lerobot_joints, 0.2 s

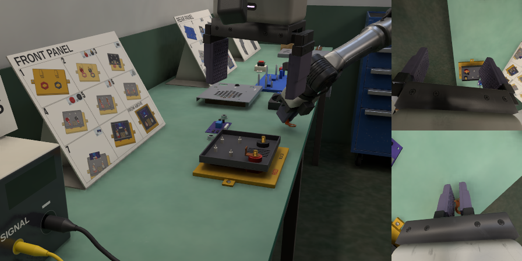R joints 51 88 -75 121 -142 74 102, 405 -540 40, 34 -48 -81, -81 -58 0, 13. L joints 105 29 -87 90 104 -97 123, 547 114 294, 1 -5 -100, 87 -49 4, 94. Torso joints 239. Camera 585 619 410, 6 -94 -34, -100 -7 0
{"right_j1.pos": 51.1, "right_j2.pos": 87.8, "right_j3.pos": -74.8, "right_j4.pos": 120.8, "right_j5.pos": -141.7, "right_j6.pos": 74.3, "right_j7.pos": 101.6, "right_grip.pos": 14, "left_j1.pos": 104.5, "left_j2.pos": 29.5, "left_j3.pos": -86.9, "left_j4.pos": 90.5, "left_j5.pos": 103.5, "left_j6.pos": -97.1, "left_j7.pos": 123.1, "left_grip.pos": 100, "t1.pos": 238.8}

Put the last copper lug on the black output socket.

{"right_j1.pos": 51.8, "right_j2.pos": 88.5, "right_j3.pos": -73.7, "right_j4.pos": 121.6, "right_j5.pos": -140.3, "right_j6.pos": 75.2, "right_j7.pos": 100.6, "right_grip.pos": 8, "left_j1.pos": 104.5, "left_j2.pos": 29.5, "left_j3.pos": -87.0, "left_j4.pos": 90.5, "left_j5.pos": 103.5, "left_j6.pos": -97.1, "left_j7.pos": 123.1, "left_grip.pos": 100, "t1.pos": 238.7}
